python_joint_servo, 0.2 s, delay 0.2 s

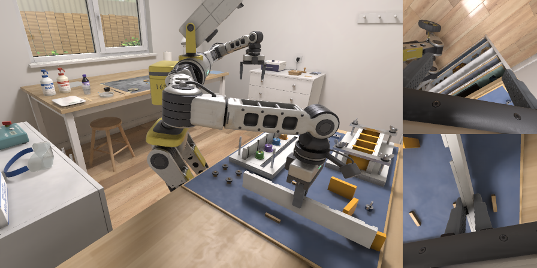R joints 111 82 -115 87 -87 86 38, 395 -517 69, 0 0 -100, -56 -83 0, 13. L joints 113 81 -89 119 105 -109 -44, 330 350 200, 0 0 -100, 100 9 0, 110. Torso joints 371. Base. Camera 207 -981 452, -11 90 -42, 99 13 1
right.servo_j([1.929, 1.438, -2.000, 1.516, -1.523, 1.500, 0.659])
right.gripper.move(0.013)
left.servo_j([1.977, 1.408, -1.560, 2.076, 1.838, -1.897, -0.766])
left.gripper.move(0.110)
torso.move(0.371)
base.move(0.000, 0.000, 0.000)

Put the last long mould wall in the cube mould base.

right.servo_j([2.003, 1.406, -1.894, 1.627, -1.498, 1.666, 0.593])
right.gripper.move(0.000)
left.servo_j([1.976, 1.409, -1.560, 2.076, 1.838, -1.897, -0.767])
